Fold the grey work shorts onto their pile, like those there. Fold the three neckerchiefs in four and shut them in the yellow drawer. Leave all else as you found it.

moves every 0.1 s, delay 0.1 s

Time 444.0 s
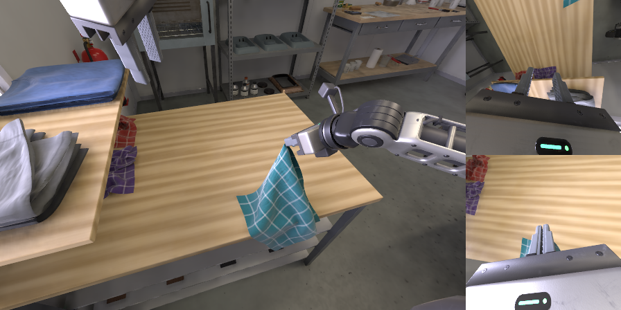C546 R535587345463571560586500552002e616551272 L466532327494594534474531408039e407503280 E489546

Re492526494
Re489529494
Re486531494
Re483533494
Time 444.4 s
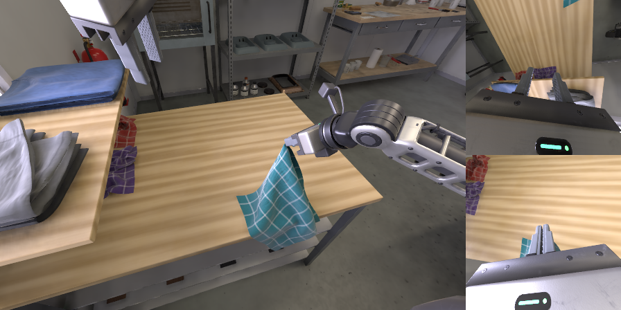C546 R535587345463571560586501552002e613562270 L466532327494594534474531409039e407503280 E489546

Re480535492
Re476535493
Re472535493
Re468534494
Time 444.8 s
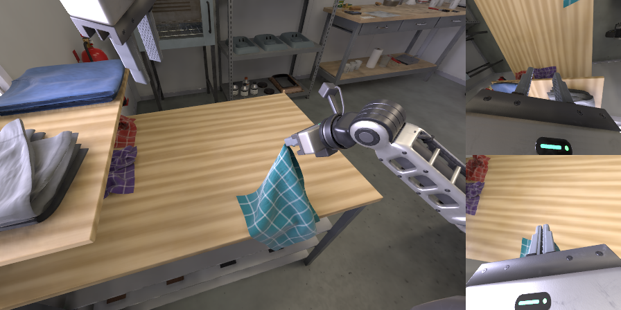C546 R535587345463571560586501552002e605576267 L466532327494594534474531409039e407503280 E489546

Re465532495
Re463529495
Re465524496
hold
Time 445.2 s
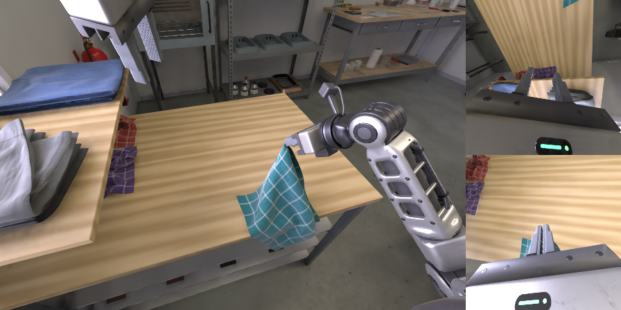C546 R535587345463571560586501552002e591590264 L466532327494594534474531408039e407503280 E489546

hold
hold
hold
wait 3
Re492504500
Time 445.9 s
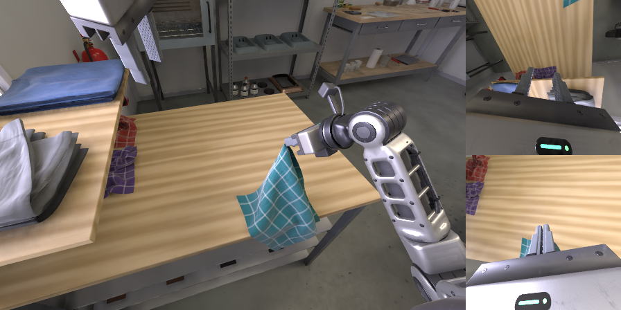C546 R535587345463571560586500552002e586593264 L466532327494594534474531409039e407503280 E489546

Re481509499
Re473512498
Re471512498
R500500500500501499500e470511499
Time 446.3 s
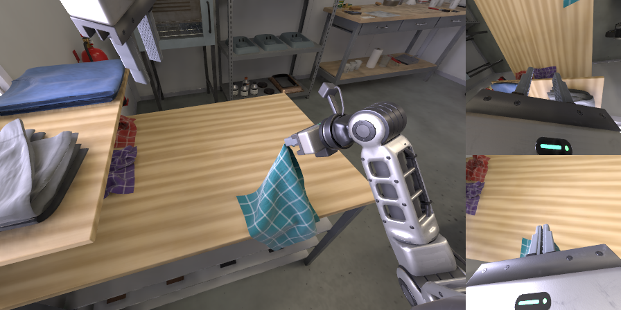C546 R535587345463571560586501552002e579596263 L466532327494594534474531409039e407503280 E489546

Re477507500
hold
hold
hold
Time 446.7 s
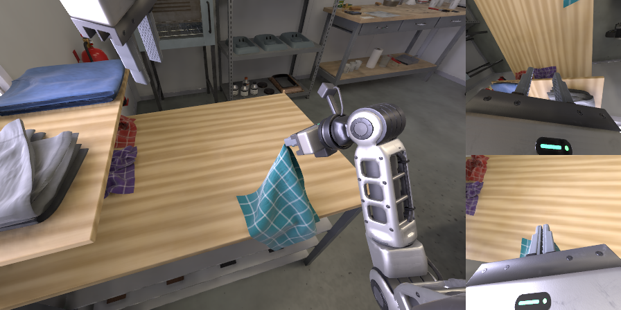C546 R535587345464571561586500551002e570600263 L466533327494594534474531408039e407503280 E489546

hold
hold
B500500497
B500500491
B500500484
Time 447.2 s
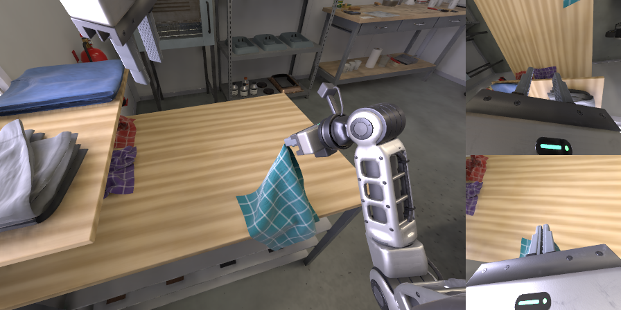C546 R535587345464571561586500551002e570600263 L466533327494594534474531409039e407503279 E489546

B500500476
R501500500 B500500469
L501500500 B500500462
R501500500 B500500456
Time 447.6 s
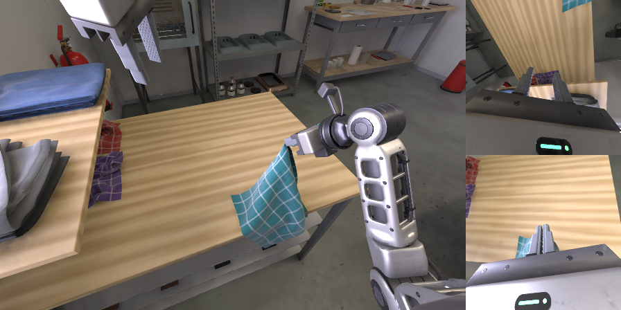C546 R536587345464571561586500551002e570600264 L466533327494594534474531408039e406503278 E489546

B500500450
B500500444
B500500438
R501500500 L501500500 B500500433
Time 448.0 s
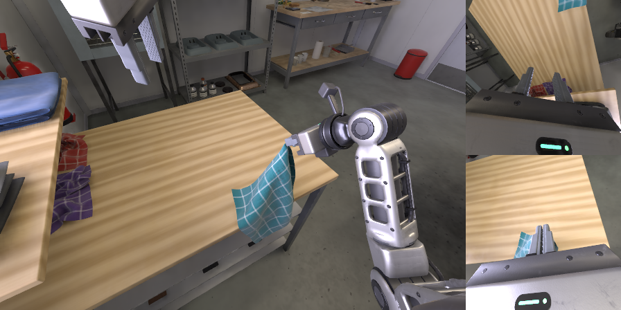C546 R536587345464571561586500551002e570600265 L466533327494594534474531408039e406503277 E489546

B500500429
B500500426
B500500422
B500500419
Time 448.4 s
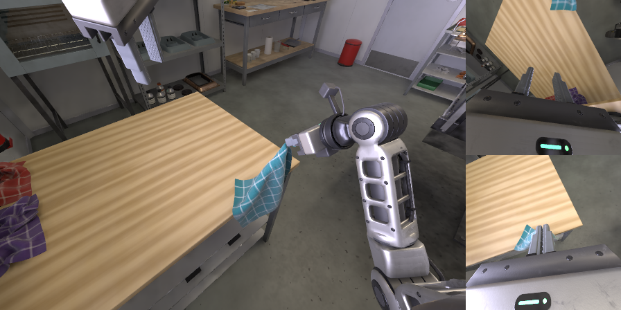C546 R536587345464571561586500551002e570600265 L467533327494594534474531408039e406503277 E489546

B500500417
B500500416
B500500415
B500500414
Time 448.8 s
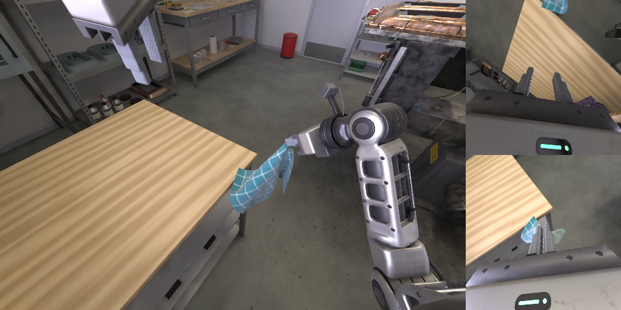C546 R536587345464571561586500551002e569600265 L467533327494594534474531408039e405503277 E489546

B500500415
B500500416
L500500500 B500500417
B500500419
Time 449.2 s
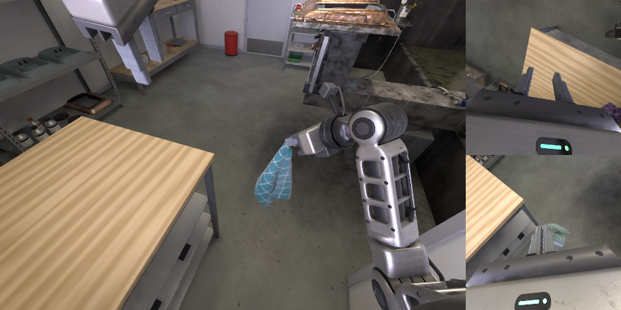C546 R536587345464571561586500551002e569600265 L467533327494594534474531408039e405503277 E489546

B500500422
B500500426
B500500430
B500500434
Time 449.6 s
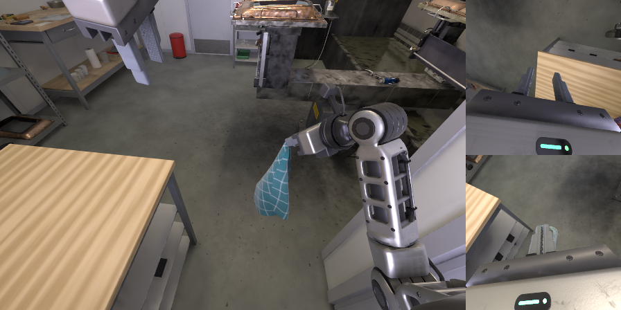C546 R536587345464571561586500551002e570600265 L467533327494594534474531408039e406503277 E489546

B500500439
B500500444
B500500450
R499500500 B500500456
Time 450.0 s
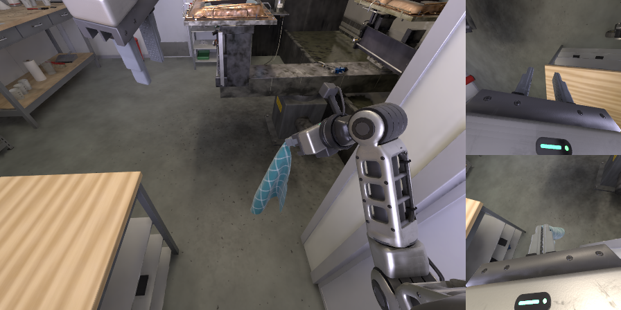C546 R536587345464571561586500551002e570600264 L467533327494594534474531408039e406503278 E489546

L499500500 B500500463
B500500470
B500500477
B500500484
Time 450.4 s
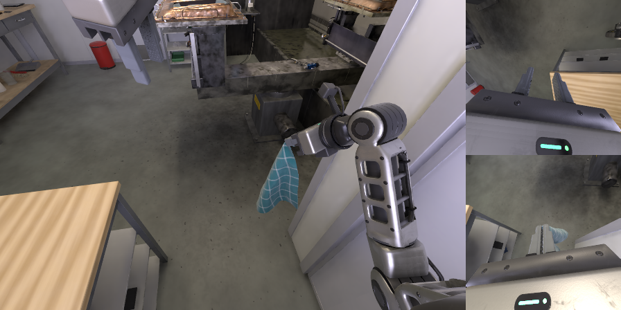C546 R536587345464571561586500551002e570600264 L466533327494594534474531408039e407503279 E489546

R499500500 L499500500 B500500491
B501500497
B506500500
L500500500 B513500500
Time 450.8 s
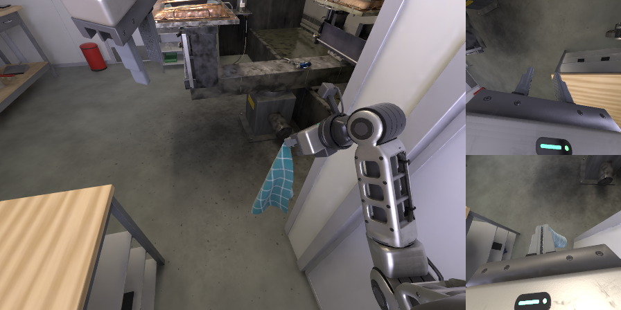C546 R535587345464571561586500551002e571600263 L466533327494594534474531409039e407503280 E489546

B521500500
B528500499
B534500499
B541500500
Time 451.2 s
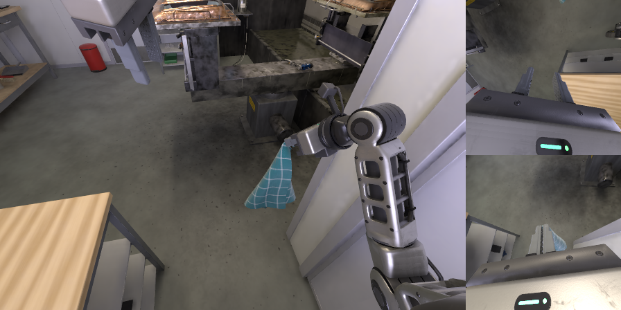C546 R535587345464571561586500551002e571600261 L466533327494594534474531409039e407503278 E489546

B547500500
B552500499
B557500499
L500500500 B562500500
